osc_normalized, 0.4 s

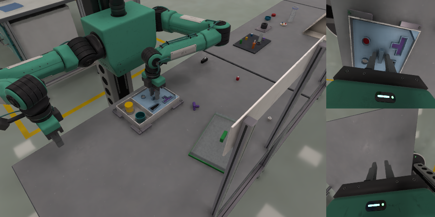R 449 -559 184, 0 0 -100, -100 -2 0, 23. L 399 -96 51, 0 0 -100, 100 1 0, 27. Base. Camera 1002 -592 749, -52 47 -71, 69 72 -3

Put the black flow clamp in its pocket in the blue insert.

[0.000, 0.000, 0.000, 0.000, 0.000, 0.000, 0.57, 0.002, -0.001, 0.057, 0.000, 0.000, 0.000, 0.51, 0.000, 0.000, 0.000]
